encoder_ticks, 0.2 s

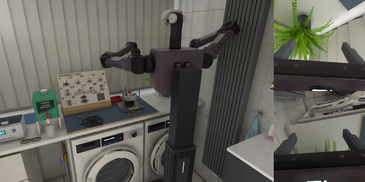R joints -6 132 3 129 -58 29 135, 366 -343 315, 0 0 -100, -9 100 0, 110. L joints 86 35 -72 94 -67 -11 102, 610 24 360, 46 -44 -77, 68 74 -3, 110. Torso joints 905. Base. Camera -956 533 739, 90 -26 -34, -28 -96 0
1982,3552,2080,3512,1391,2377,3584,110,3023,2447,1232,3119,1286,1921,3209,110,905,0,0,2048

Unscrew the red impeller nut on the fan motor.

1986,3552,2081,3511,1388,2380,3583,110,3117,2415,1102,3112,1283,2024,3338,110,903,0,0,2048
